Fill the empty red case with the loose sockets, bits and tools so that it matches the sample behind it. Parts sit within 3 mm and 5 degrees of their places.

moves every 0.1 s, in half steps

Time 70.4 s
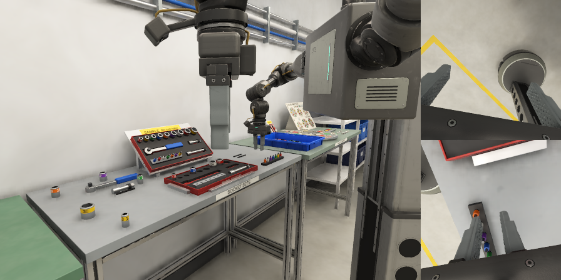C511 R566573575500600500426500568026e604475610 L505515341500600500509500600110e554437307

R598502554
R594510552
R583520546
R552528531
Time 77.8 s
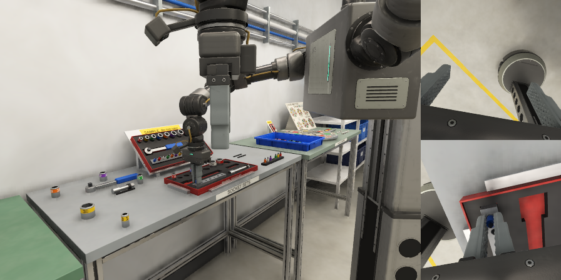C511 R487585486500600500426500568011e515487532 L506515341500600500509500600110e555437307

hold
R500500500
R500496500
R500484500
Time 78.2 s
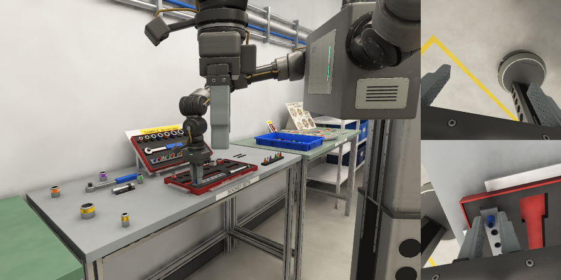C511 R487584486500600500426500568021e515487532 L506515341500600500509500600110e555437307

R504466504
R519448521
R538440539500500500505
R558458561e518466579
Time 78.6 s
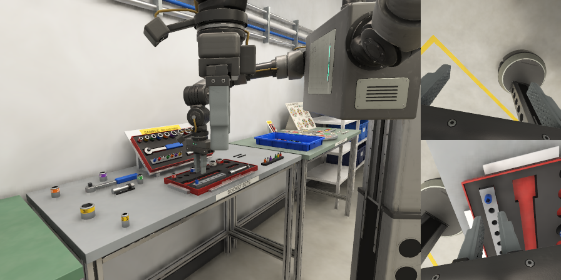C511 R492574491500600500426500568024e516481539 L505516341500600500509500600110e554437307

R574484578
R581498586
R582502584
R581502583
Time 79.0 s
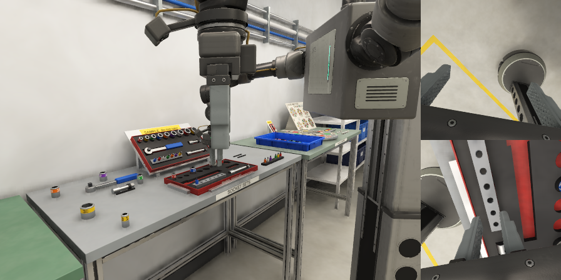C511 R508573508500600500426500568026e523479559 L505515341500600500509500600110e555437307

R581500583
R581500583e558496585
R580500582e563494581
R581500583e570496577
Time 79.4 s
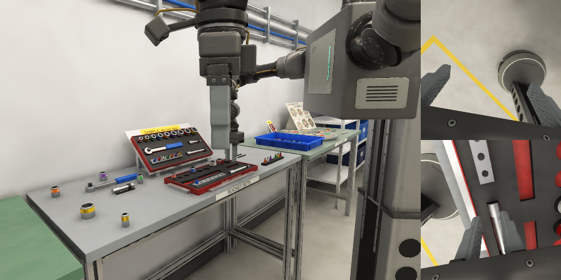C511 R525573525500600500426500568026e535479577 L506515341500600500509500600110e555437307

R581500583
R581500583
R581500583
R581500583
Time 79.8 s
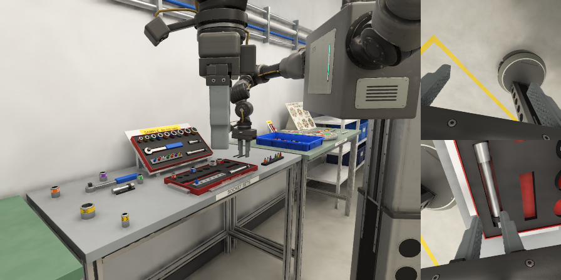C511 R542573543500600500426500568026e554479594 L505515341500600500509500600110e554437307

R580500582
R581500583
R580500582
R581500583
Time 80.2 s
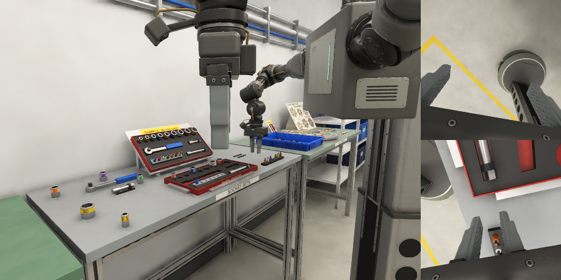C511 R559573559500600500426500568026e582478606 L506515341500600500509500600110e554437307

R581500583
R581500583
R581500583
R581500583e648484487
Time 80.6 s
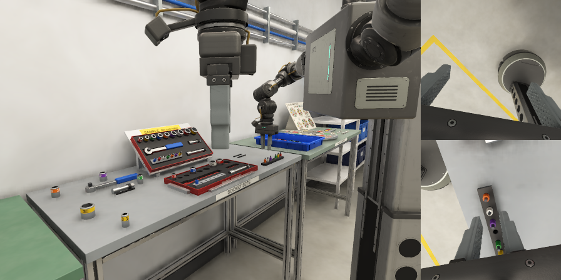C511 R575573577500600500426500568026e613475610 L506515341500600500509500600110e554437307

R580500582e640490478
R578500580e629490472
R580500582e611488464
R577508579e591490463
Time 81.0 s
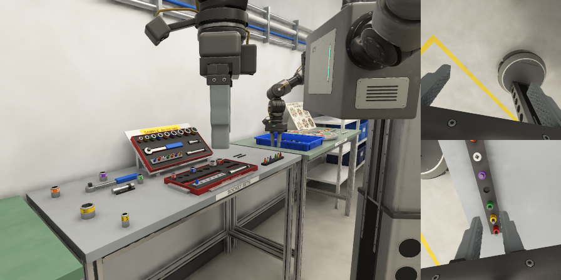C511 R592573593500600499426500568026e640472604 L506515341500600500509500600110e555437307

R566520570e566496472
R545530546
R520532522
R504522507
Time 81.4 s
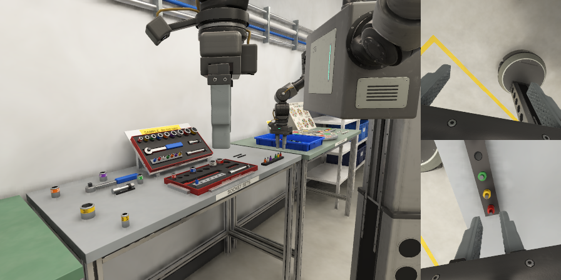C511 R600579602500600500426500568026e648472600 L506515341500600500509500600110e554437307

hold
hold
hold
hold
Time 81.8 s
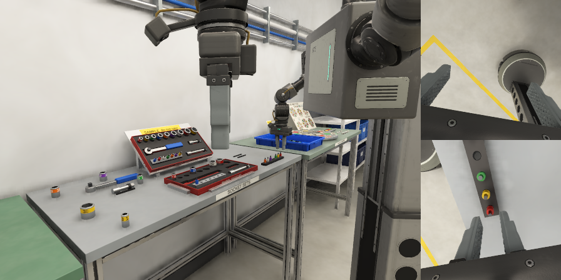C511 R600580602500600500426500568026e648472601 L506515341500600500509500600110e554437307

R500508500
R500520500
R499532499
R499538499
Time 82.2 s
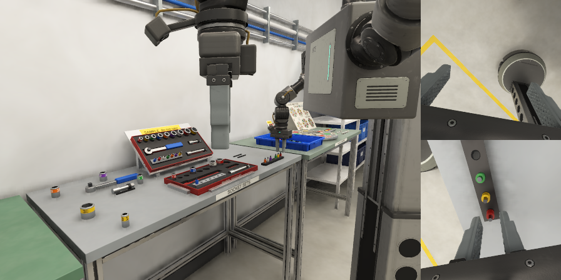C511 R600584602500600500426500568026e646473602 L506515341500600500509500600110e554437307

R501532499
R501524499e494512503
R501512499e503508500
hold
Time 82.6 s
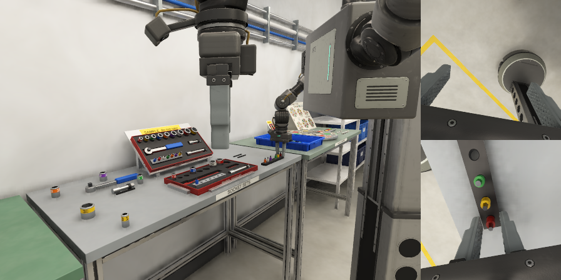C511 R600589602500600500426500568026e644476602 L506515341500600500509500600110e554437307

hold
R500500500500500500474
R500500500
hold
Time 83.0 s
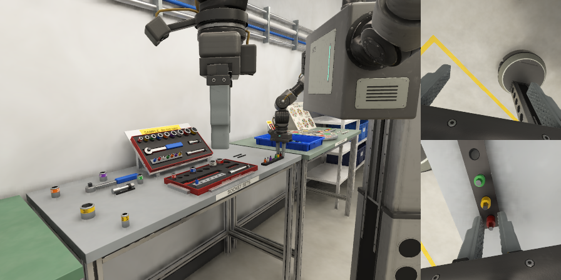C511 R600589601500600500426500568014e644476602 L506515341500600500509500600110e554437307

hold
hold
hold
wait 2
R500484500
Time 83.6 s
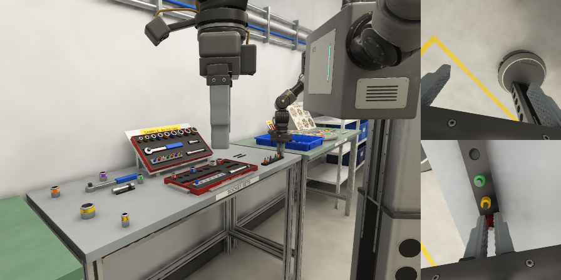C511 R600588601500600500426500568011e644476602 L506515341500600500509500600110e554437307

R499462499
R492434491
R481418479
R460432456
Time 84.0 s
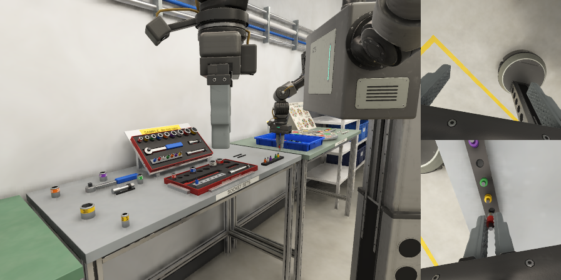C511 R597575599500600500427500568011e648471601 L506515341500600500509500600110e554437307

R437462433e447502524
R420486421e411514536
R415496418e387516536
R416500417
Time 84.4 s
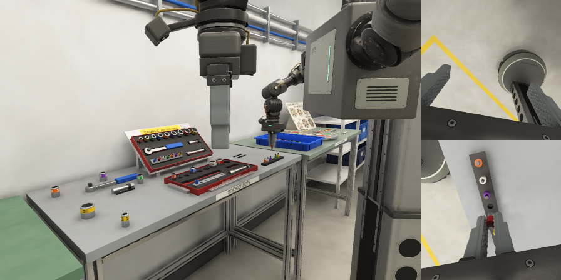C511 R581572583500600500426500568011e632473607 L505515341500600500509500600110e555437307

R419500417
R420500416500500500500
R420500416
R419500414
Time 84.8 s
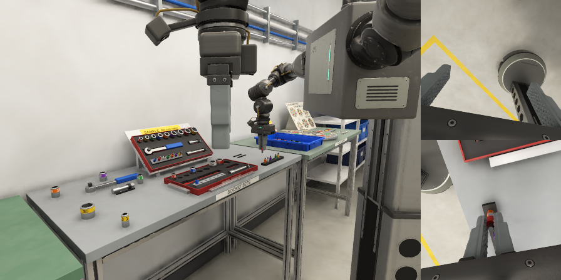C511 R565572566500600501426500568011e601476610 L506515341500600500509500600110e554437307

R419500417
R419500417e346508459
R420500418e355502448
R420498418
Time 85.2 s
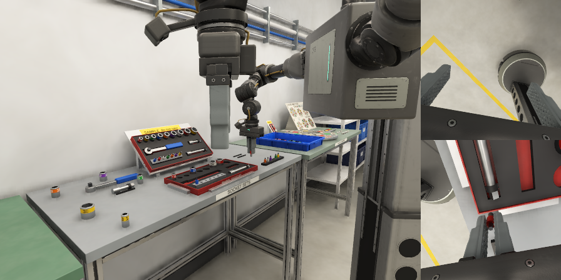C511 R548572549500600500426500568011e569478602 L505515341500600500509500600110e554437307

R420498416
R422498417
R420500416
R419500417
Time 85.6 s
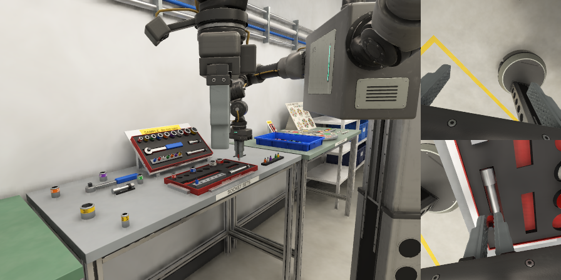C511 R531572531500600500426500568011e546479587 L506515341500600500509500600110e554437307

R420500418e415486415
R420498418e420472413
R420498418e430480412
R419498417e442494415
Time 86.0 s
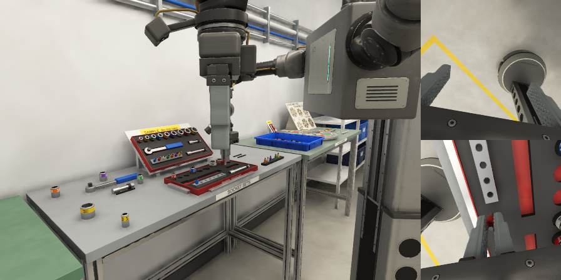C511 R515572514501600500426500568011e529476569 L506515341500600500509500600110e554437307

R420498418e450502416
R420500418e455504412
R423504421e459500408
R430514426e467510414
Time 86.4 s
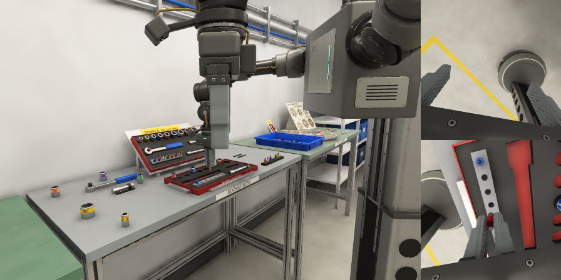C511 R498572498501600500426500568011e519476550 L505515341500600500509500600110e554436307

R439524436e475520422
R464534460
R481534482
R496526498
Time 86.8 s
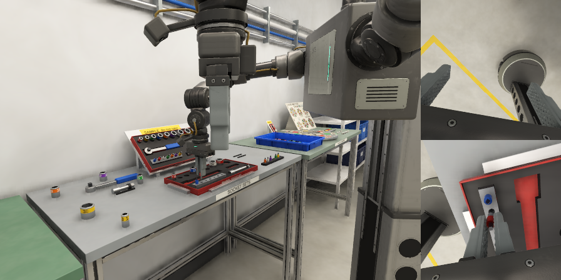C511 R491579490500600500426500568011e515481538 L505515341500600500509500600110e555437307

R500514503
R501506501
hold
R500502500
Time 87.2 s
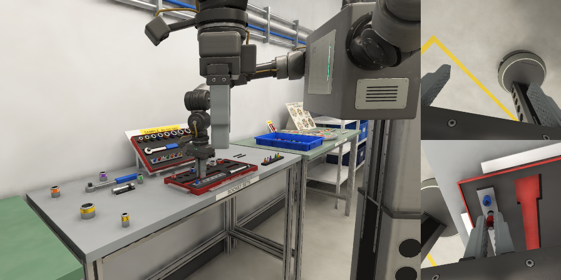C511 R491580490500600500426500568011e515482538 L506515341500600500509500600110e555437307

hold
hold
hold
hold
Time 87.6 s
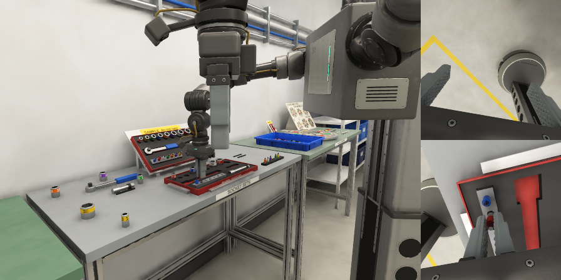C511 R491580491500600500426500568011e515482538 L506515341500600500509500600110e555437307

R500502500
R500504500
R503510500
R501516501
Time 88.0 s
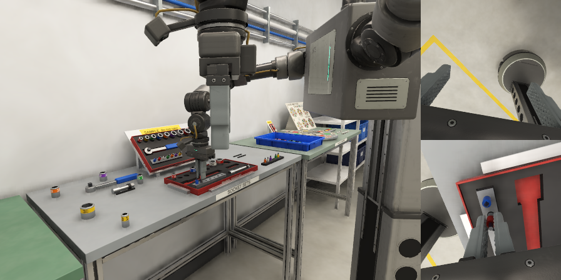C511 R491582490500600500426500568011e516483538 L506515341500600500509500600110e555437307

R501520501
R500516500500500500510
R500508500
hold
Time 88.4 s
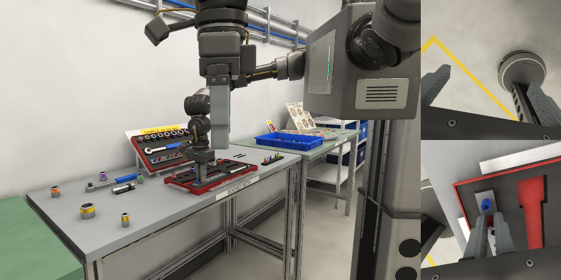C511 R491585491500600500426500568019e516485537 L505515341500600500509500600110e555437307

R500500500
R500498500
R500486500
R503468503
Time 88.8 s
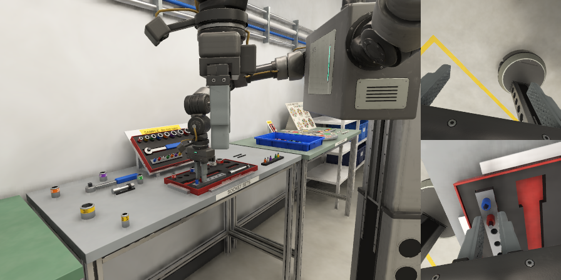C511 R491583491500600500426500568021e516485537 L505515341500600500509500600110e555437307

R518448516
R535440536500502500505
R555458558e521466573
R572482573e530480583
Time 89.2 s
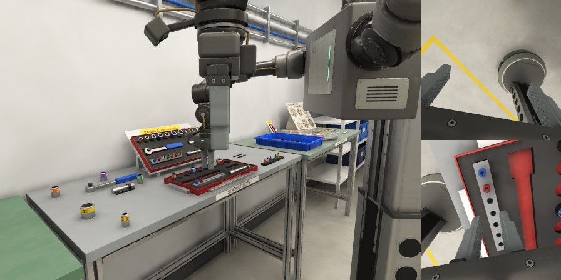C511 R500573499500600500427499568026e518478547 L506515341500600500509500600110e555437307

R578498580e538492590
R578500580
R578502580
R579500577
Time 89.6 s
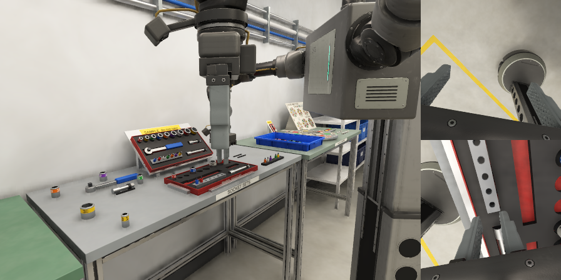C511 R516573515500600500427500568026e527477566 L505515341500600500509500600110e555437307

R580500579
R578500580
R578500580500498500500e573498577
R578500580e580494576
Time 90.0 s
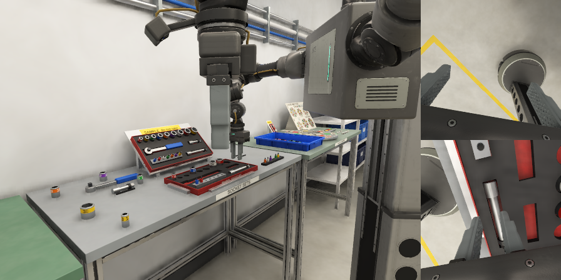C511 R532573532499600500426500568026e541477583 L506515341500600500509500600110e555437307

R578500580
R580500579
R580500579
R577500579
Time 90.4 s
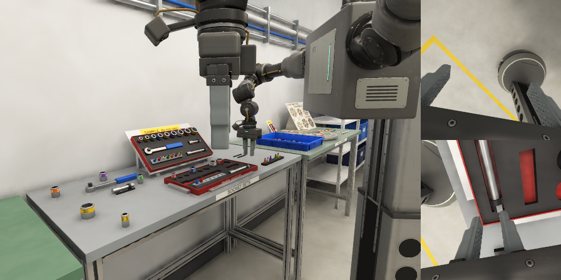C511 R548573548499600500426500568026e562477598 L506515341500600500509500600110e554437307

R578500580
R580500579
R580500579
R579502577
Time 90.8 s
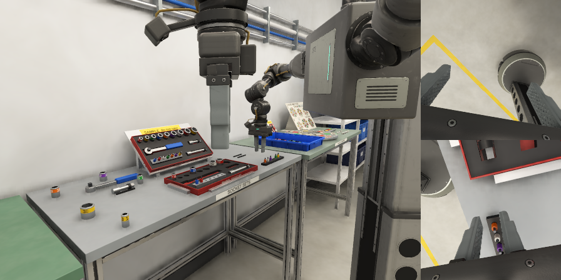C511 R565573564500600500426500568026e591476609 L505515341500600500509500600110e554437307

R573510574
R565520565
R542530543
R519532521
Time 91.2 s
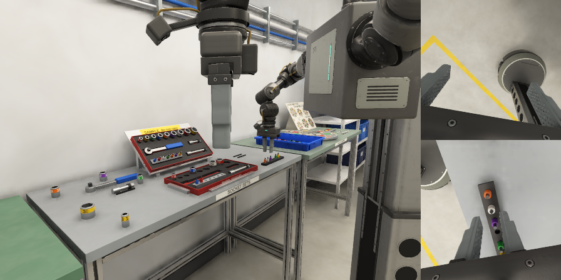C511 R576578576500600500426500568026e615475610 L506515341500600500509500600110e554437307

R503522506
hold
hold
hold
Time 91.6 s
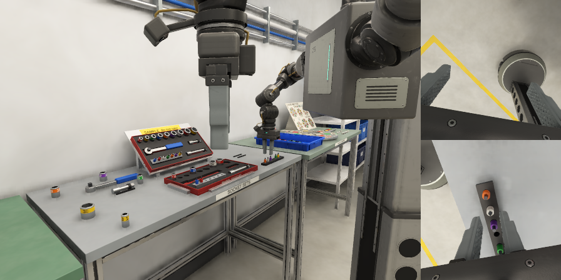C511 R576580576500600500426500568026e614475610 L505515341500600500509500600110e554437307

hold
R500508500
R499518499
R499530499
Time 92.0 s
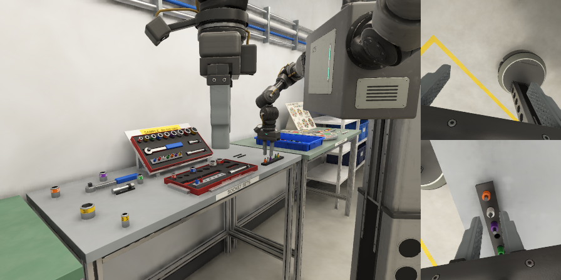C511 R576582576500600500427500568026e613476610 L506515341500600500509500600110e554437307

R499538499
R501534499
R503524500
R501512501
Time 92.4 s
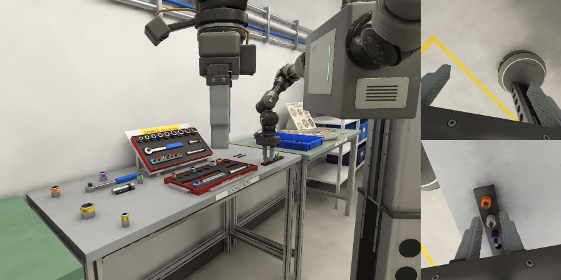C511 R576589576500600500426500568026e609477610 L506515341500600500509500600110e554437307

R500504500
hold
R501500499500500500474
R500500500
hold
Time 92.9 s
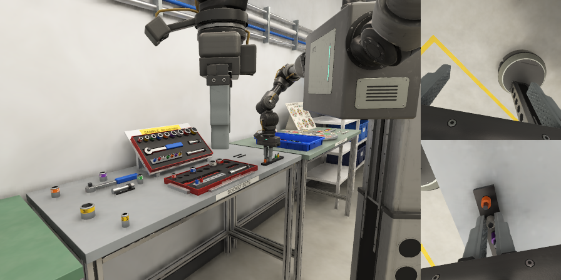C511 R576589576500600500426500568011e608477610 L506515341500600500509500600110e554437307

hold
hold
hold
R500484500
R499464499
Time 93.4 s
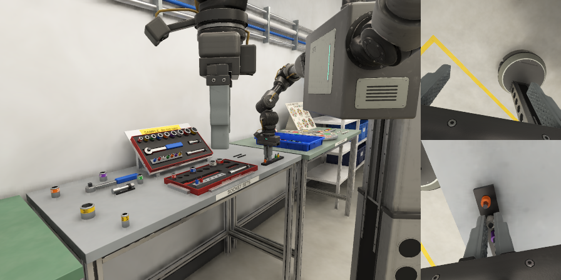C511 R576587576500600500426500568011e609477610 L505515341500600500509500600110e554437307

R493436493
R484420482
R462432461
R440460441
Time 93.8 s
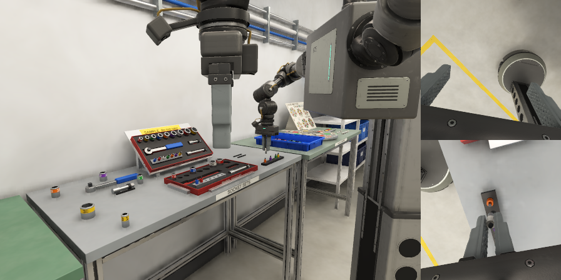C511 R571573570499600500427499568011e611475610 L506515341500600500509500600110e554437307

R424484426
R417496421
R419500420
R422500420
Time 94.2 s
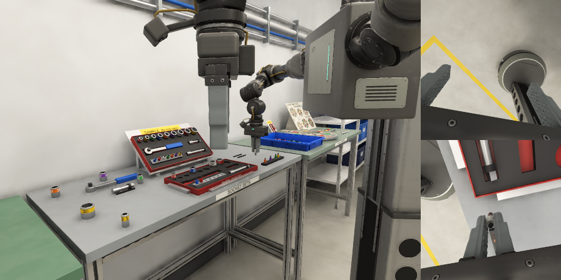C511 R554572554500600500426500568011e581478606 L505515341500600500509500600110e554437307

R424498420e365504447
R424498420e374502436
R422500420e383498431
R422500420e393490427
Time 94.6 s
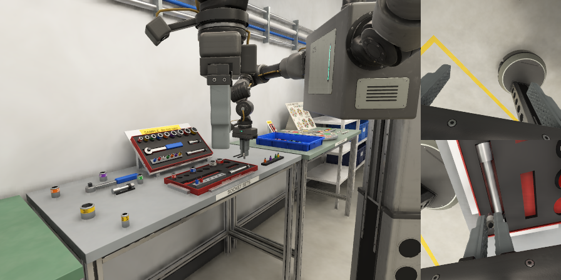C511 R538572538500600500426500568011e554479593 L506515341500600500509500600110e554437307

R421500423e402482422
R421498423e413486420
R423498421e424496420
R423498421e434500422
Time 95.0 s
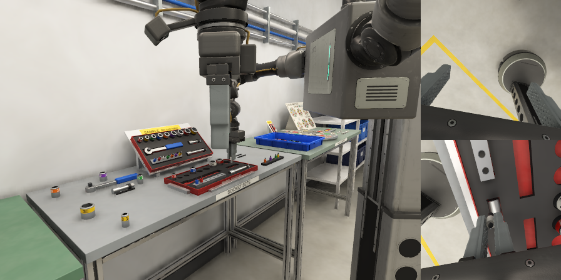C511 R522572522500600500426500568011e535477577 L506515341500600500509500600110e554437307

R424500423e440498419
R420500421
R422500420
R424502423
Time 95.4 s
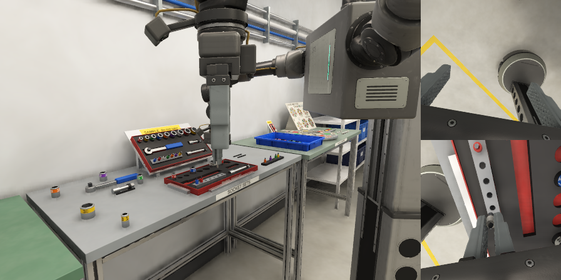C511 R506572505500600500426500568011e523477559 L505515341500600500509500600110e554437307

R431512430
R442526442
R465536464
R485534487
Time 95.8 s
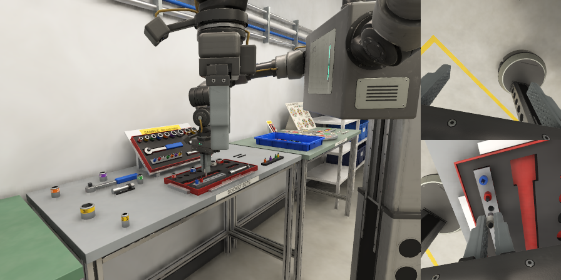C511 R496577495500600500426500568011e517481545 L505516341500600500509500600110e554437307

R497524500
R500514503
R501508501
hold
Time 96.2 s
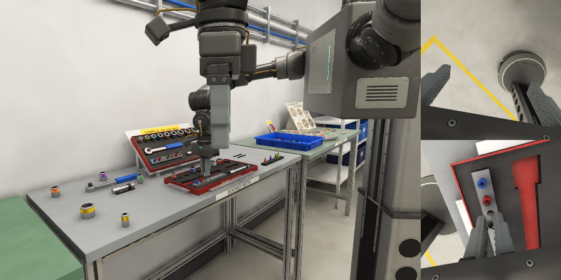C511 R495580495500600500426500568011e517483544 L506515341500600500509500600110e554437307

hold
hold
hold
hold
